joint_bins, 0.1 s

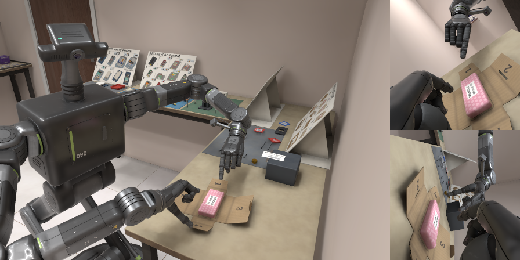R joints 73 33 -77 110 87 -26 -60, 453 90 70, 49 54 -69, -42 84 35, 68, tips 15 -9 124, 15 104 124, 6 43 74, -10 40 66, -21 39 59. L joints 112 82 -115 103 147 -51 -77, 434 296 72, 11 -34 -93, -29 89 -35, 69, tips 15 11 123, 15 -101 125, 6 -44 74, -10 -40 66, -21 -39 59. Torso joints 212. Base. Camera 859 -424 633, -56 71 -43, 79 62 0

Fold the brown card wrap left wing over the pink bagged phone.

125 128 128 127 130 129 123 145 128 128 128 128 126 128 128 128 128 128 128 128 128 128 128 125 128 128 127 129 130 124 160 128 128 128 128 128 128 128 128 128 128 128 128 128 128 128 128 128 128 128
